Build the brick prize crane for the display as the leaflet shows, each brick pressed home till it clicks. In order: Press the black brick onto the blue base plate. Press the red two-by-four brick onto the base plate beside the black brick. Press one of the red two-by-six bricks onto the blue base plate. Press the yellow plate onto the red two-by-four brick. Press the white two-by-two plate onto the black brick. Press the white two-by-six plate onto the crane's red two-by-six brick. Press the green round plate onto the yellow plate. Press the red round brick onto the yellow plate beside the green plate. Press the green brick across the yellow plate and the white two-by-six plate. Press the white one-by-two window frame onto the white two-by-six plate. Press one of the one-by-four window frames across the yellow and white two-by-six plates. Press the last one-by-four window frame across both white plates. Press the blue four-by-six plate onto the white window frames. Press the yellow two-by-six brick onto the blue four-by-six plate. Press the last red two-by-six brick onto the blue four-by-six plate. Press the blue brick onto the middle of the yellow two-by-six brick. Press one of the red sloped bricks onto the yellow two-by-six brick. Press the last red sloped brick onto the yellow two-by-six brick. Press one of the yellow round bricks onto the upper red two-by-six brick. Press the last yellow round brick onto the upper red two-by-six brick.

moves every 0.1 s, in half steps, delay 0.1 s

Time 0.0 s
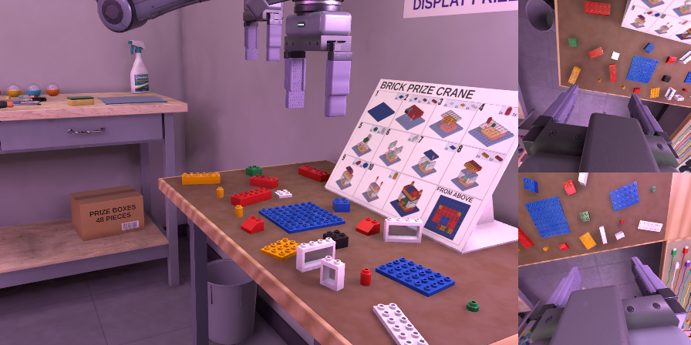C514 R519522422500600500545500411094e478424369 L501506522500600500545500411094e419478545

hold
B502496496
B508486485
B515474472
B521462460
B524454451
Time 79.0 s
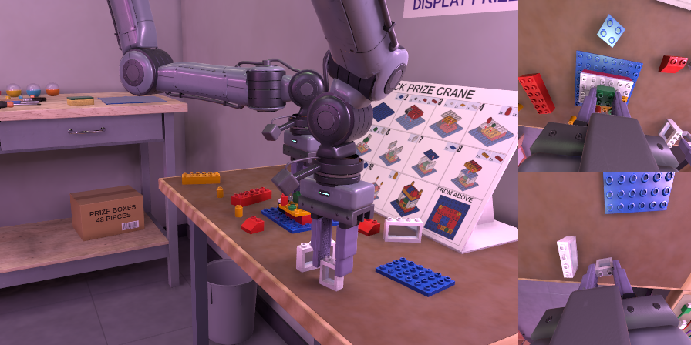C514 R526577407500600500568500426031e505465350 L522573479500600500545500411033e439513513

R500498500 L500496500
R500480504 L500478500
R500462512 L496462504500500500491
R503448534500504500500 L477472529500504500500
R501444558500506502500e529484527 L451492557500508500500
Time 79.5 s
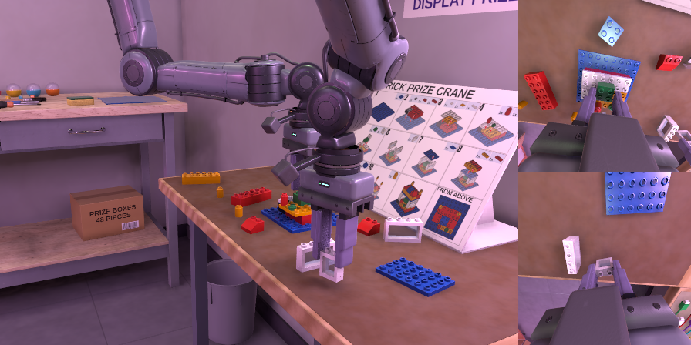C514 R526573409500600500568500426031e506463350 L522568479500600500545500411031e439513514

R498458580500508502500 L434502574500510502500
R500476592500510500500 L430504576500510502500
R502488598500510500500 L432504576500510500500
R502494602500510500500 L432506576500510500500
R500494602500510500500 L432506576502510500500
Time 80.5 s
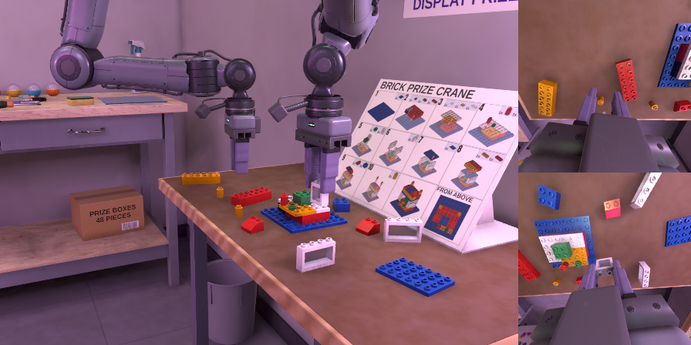C514 R527561458500600500553500415031e521466390 L487569518500600500527499404031e396510522

R502496586500510500500e496502586 L434506573502510500500
R502498572500508498500 L436506573502510500500
R501500550500504498500 L439504565500510500500
R501500530500502500500 L451504553500508500500
R500500512 L467504535502506500500
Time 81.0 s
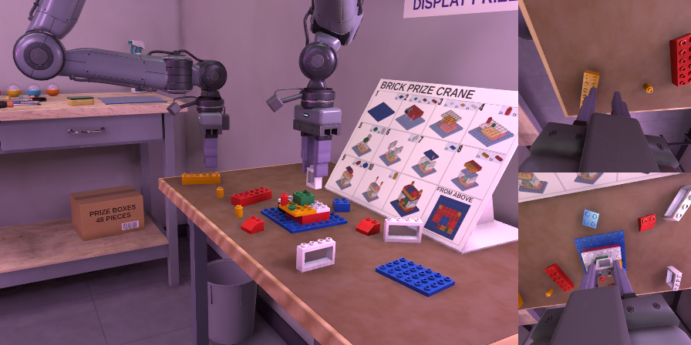C514 R527561480500600500546500411031e520466412 L468570538500600499517499402031e385505504

L480502522
L490500510
L498500502
hold
hold
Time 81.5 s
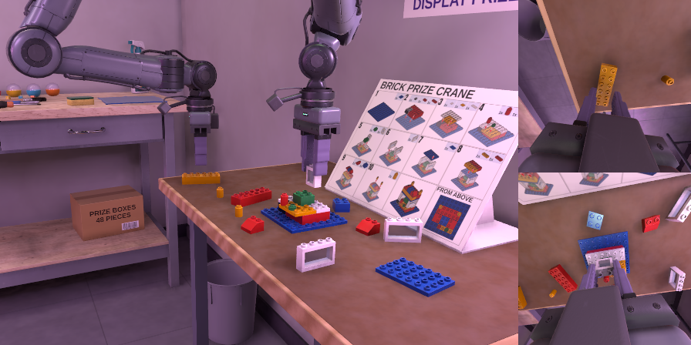C514 R527561482500600500545500411031e520466414 L463571544500600500515500401031e385503498

R502512500500502500500
R506524498
R504528498
R500528500
R498522500502500498500
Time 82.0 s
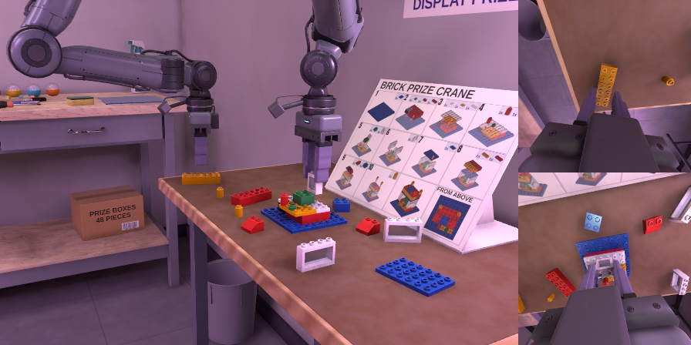C514 R528565481500600500545500411031e519468415 L463571544500600500515500401031e385503498

R498514500
R498506498500500500500
R498502498
hold
R502502498 L500500500
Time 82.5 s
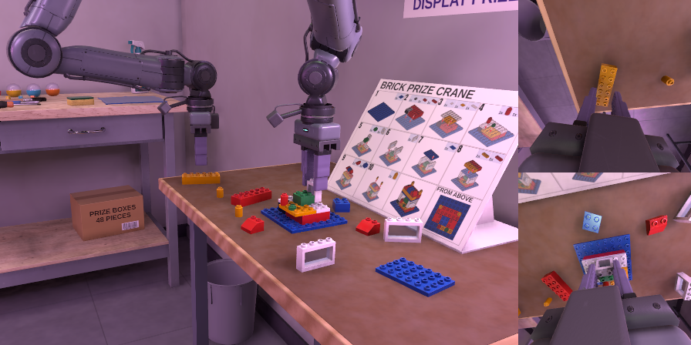C514 R528568481500600500545500411031e518470414 L463571544500600500515500401031e385503499

R502502500
R502502502
R500502504
R498504504
R498512502
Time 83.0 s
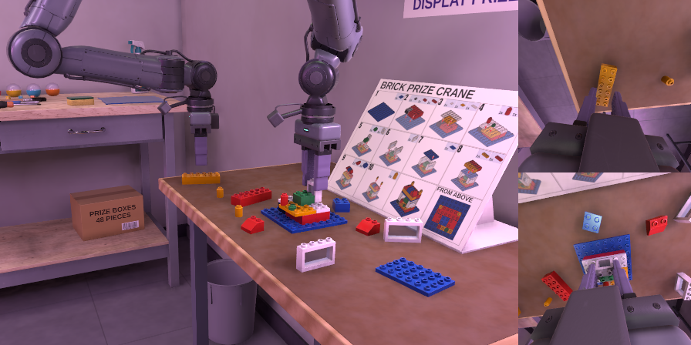C514 R528568481500600500545500411031e518470415 L463571544500600500515500401031e385503499

R498520500
hold
hold
R498514500
R498510500
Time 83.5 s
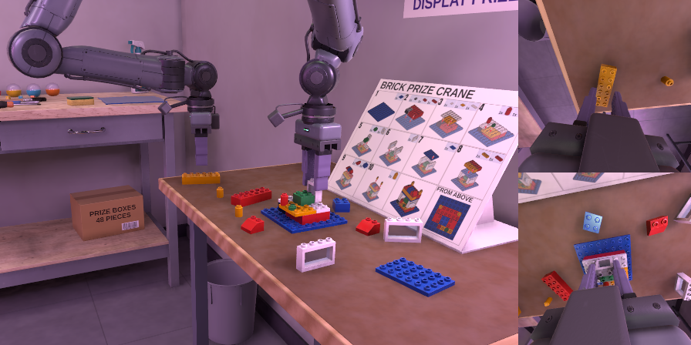C514 R528568481500600500545500411031e518470415 L463571544500600500515500401031e385503499

R498508500
hold
hold
R498504500
R498500500
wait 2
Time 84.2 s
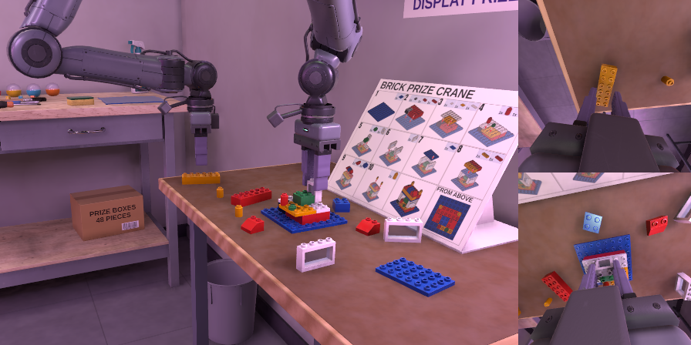C514 R528568481500600500545500411031e518470415 L463571544500600500515500401031e385503499

R500502500
R498502500
R500502498
R502500498
R504500500
R504502502
R500502504
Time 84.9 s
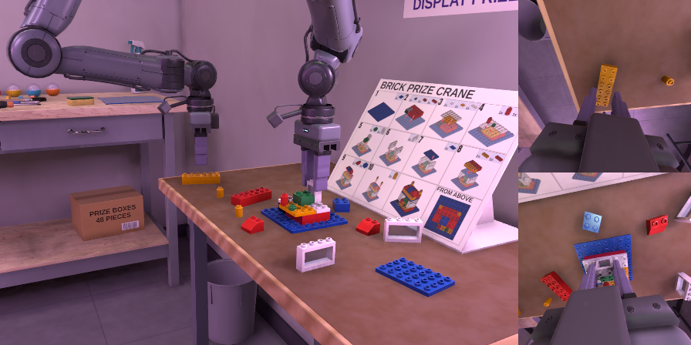C514 R528568481500600500545500411031e518470415 L463571544500600500515500401031e385503499

R496502504
R496512502
R498520500
R498518498
R498516498
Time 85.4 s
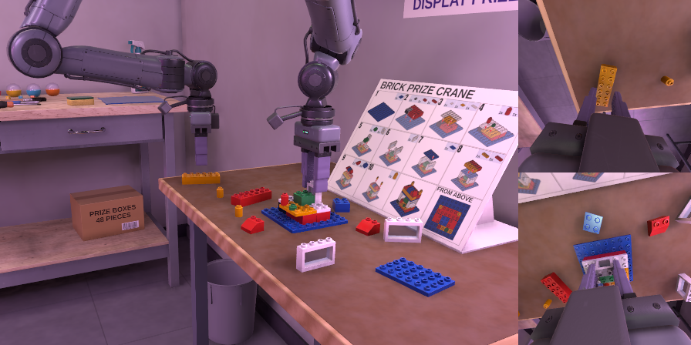C514 R528569482500600500545500411031e517470416 L463571544500600500515500401031e385503499

R498508498
R498502498
hold
hold
hold
R500500500500500500510
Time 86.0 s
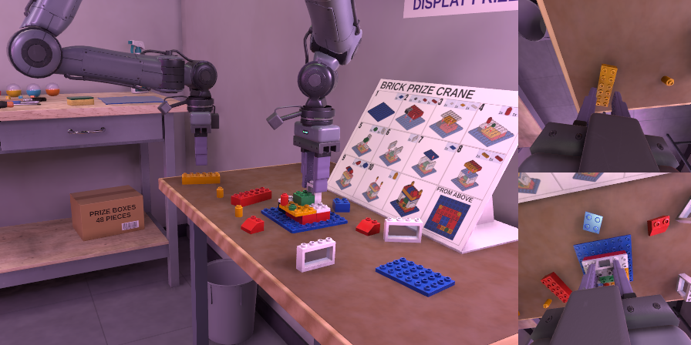C514 R528569482500600500545500411031e517471415 L463571544500600500515500401031e385503499

R500500500500500500509
hold
hold
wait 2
R500488500500500500535
R500466500e512480494
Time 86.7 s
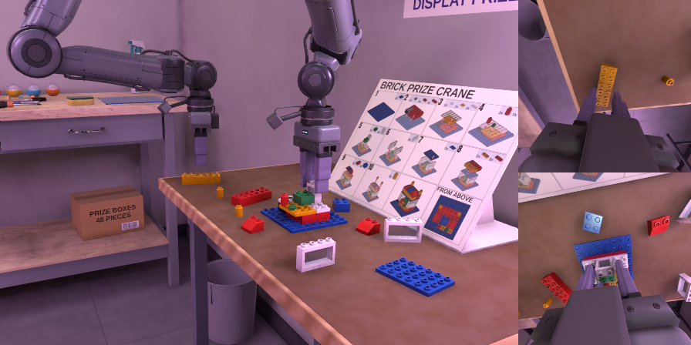C514 R528569482500600500545500411040e517470415 L463571544500600500515500401031e385503499

R510452492500494500500e518470486
R526454477500480500500e521466476
R545466461500464500500
R565486445500448502500
R575506436500440502500
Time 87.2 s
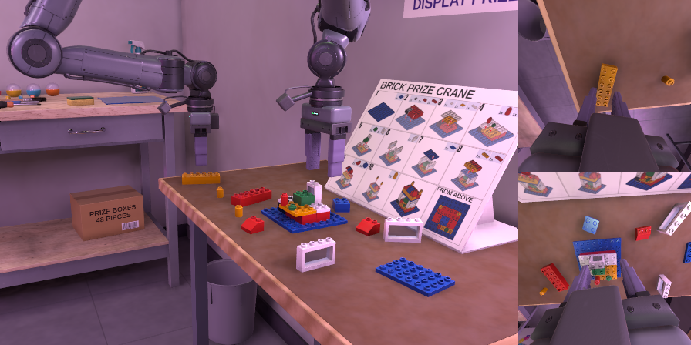C514 R533559477501600500558500418062e522463410 L463571544500600500515500401031e385503498

R575524436500438500500
R575532438500438498500
R573536440500440500500
R569534442500444500500
R561530451500452498500
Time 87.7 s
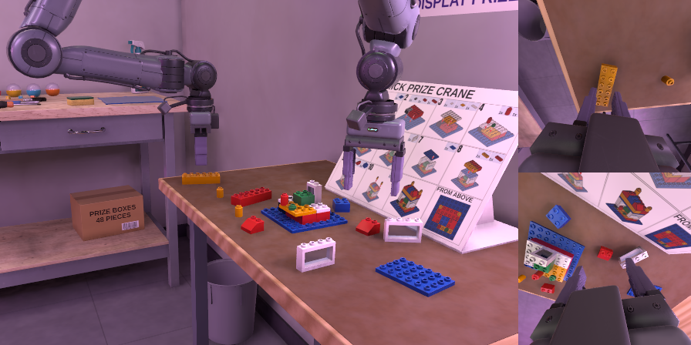C514 R554565460499600500593501463075e525459403 L463571544500600500515500401031e385503498

R545524463500464498500
R530516477500476500500
R516508488500486500500
hold
hold
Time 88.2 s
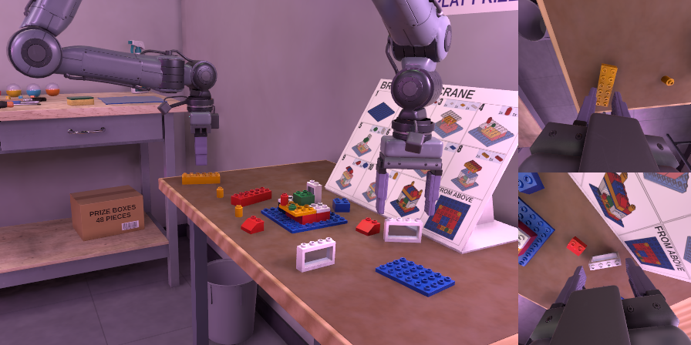C514 R565570451500600500600500493075e524459405 L463571544500600500515500401031e385503499

hold
R500500500
R500508500
R498522500
R496530500
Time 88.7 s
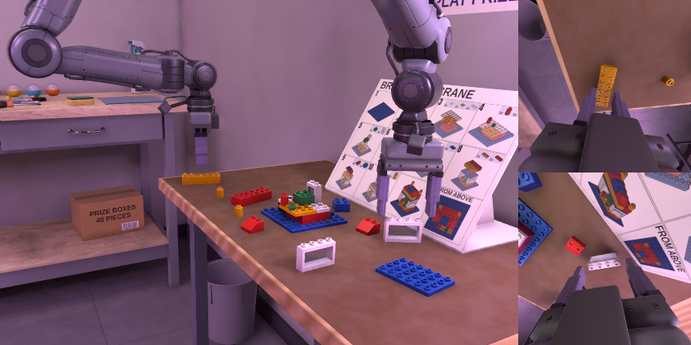C514 R565572450500600500600500493075e524459405 L463571544500600500515500401031e385503499

R498528500
R500518500
R500508500
R500504500
hold
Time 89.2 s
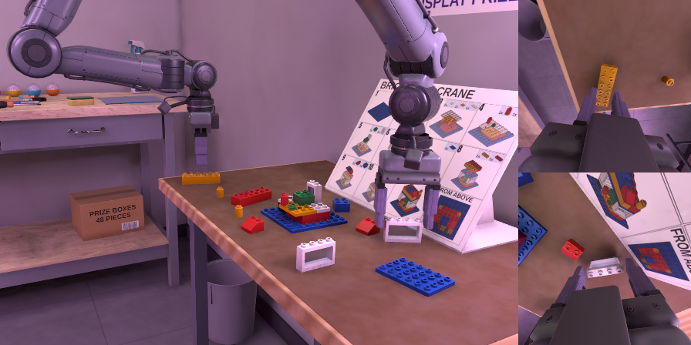C514 R564577450500600500600500493075e522463408 L463571544500600500515500401031e385503499

hold
R500500498500502500480
hold
hold
hold
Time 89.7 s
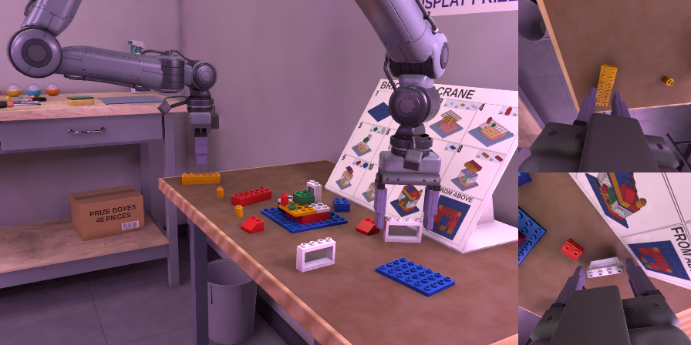C514 R564577450500600500600500492075e522463408 L463571544500600500515500401031e385503499

hold
hold
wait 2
R500496500e502490506 L500496500
R500484500e502476506 L500484500e500482504
R502466502e500464504 L500466500e500468504
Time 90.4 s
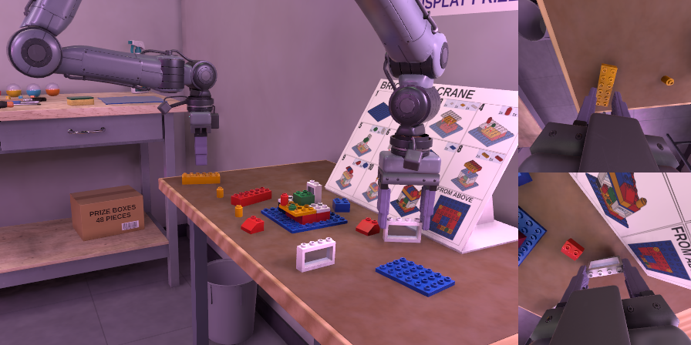C514 R564577450500600500600500492063e522463408 L463571544500600500515500401031e385503499

R502454502e502456498 L500454500e500460502
R500448500e504452494 L500450500e500460502
R500454498e502456496 L500454500e500460502
R500460500e498462502 L500460500e502460500
R498470502e496468508 L500470500e504460500
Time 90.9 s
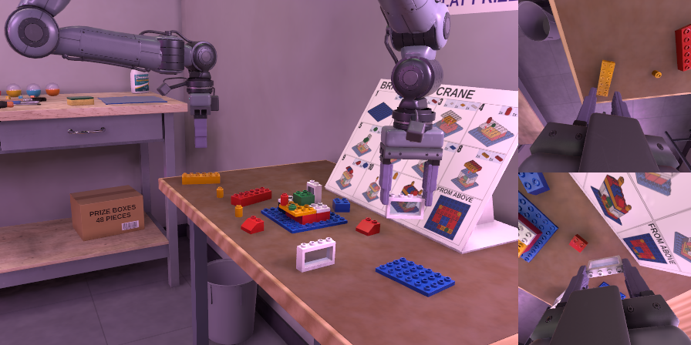C514 R565565450500600500600500492063e523451408 L463559544500600500515500401031e385493499

R500486500e496482508 Le504476500
L500498500
hold
hold
hold
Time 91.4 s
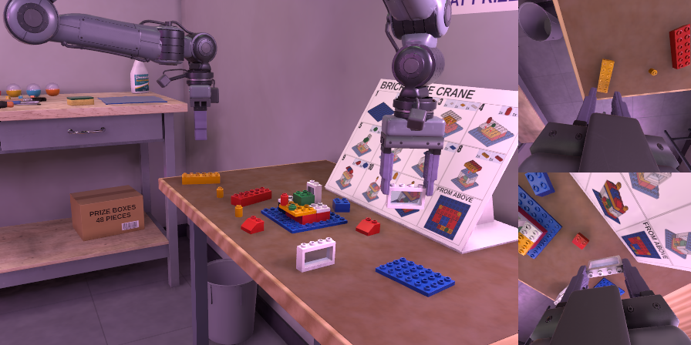C514 R564561450500600500600500492063e522447409 L463555544500600500515500401031e385487499

R484496508500492500500
R464494519500484500500
R447494527498478500500
R433492534500474500500
R425490538500470500500
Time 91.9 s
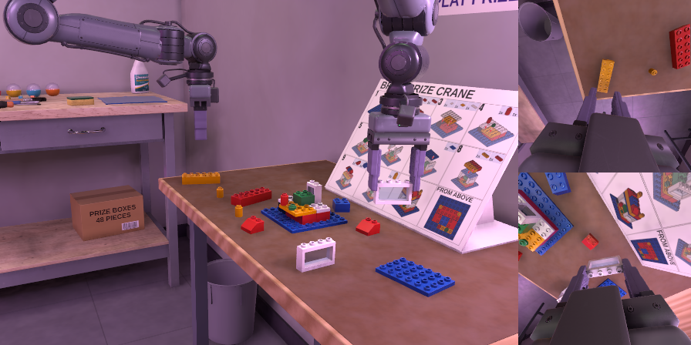C514 R558560454500600500600500503063e523445407 L463555544500600500515500401031e385487499

R423490538500468500500
R421490542500468500500
R423488540500468500500e502490520
R433490536500472500500
R445492529500476502500 L500500500
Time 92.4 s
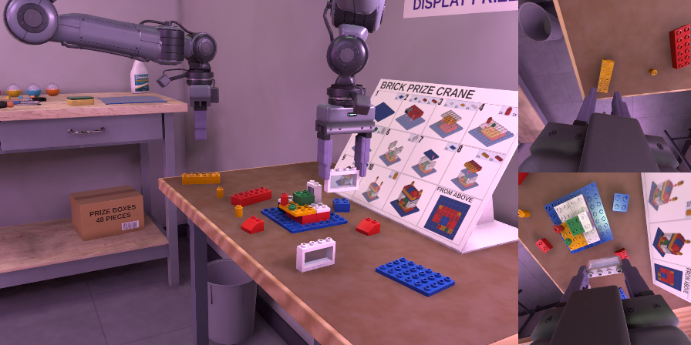C514 R536557465501600500595499532063e524443407 L463555544500600500515500401031e385487499

R460496519498484502500
R476496513500490500500
R488498506
R496500500
hold
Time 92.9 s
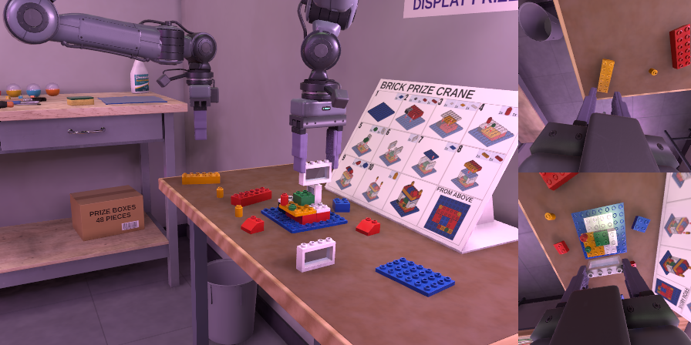C514 R527556470500600500589500545063e524442410 L463555544500600500515500401031e385487499

hold
R502522500
R502544498
R500552498
R500546500
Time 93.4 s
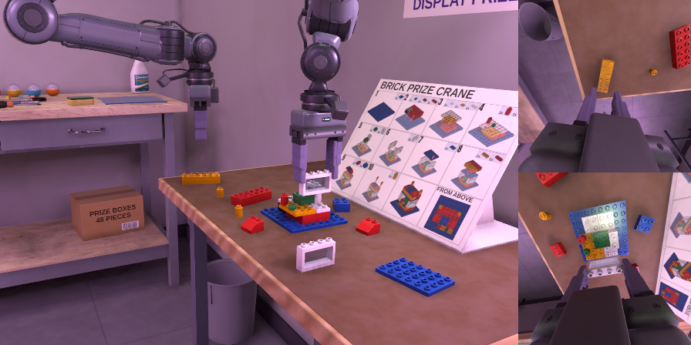C514 R527562469500600500589500545063e522445411 L463555544500600500515500401031e385487499

R500530500500502500500
R500516500
R504506498
hold
R502502500
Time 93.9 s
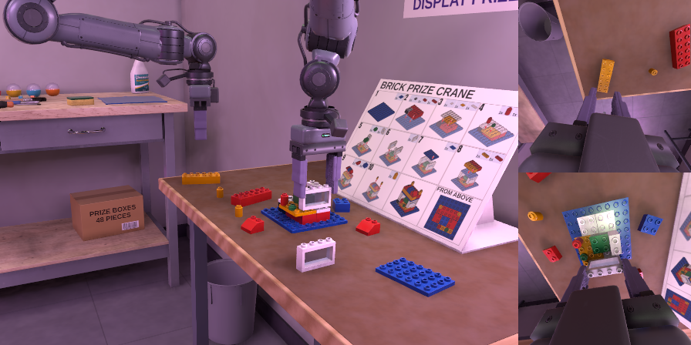C514 R527568469500600500590500544063e520450413 L463555544500600500515500401031e385487499

R500502504
R498502504
R494502502
R494502498
R498504496
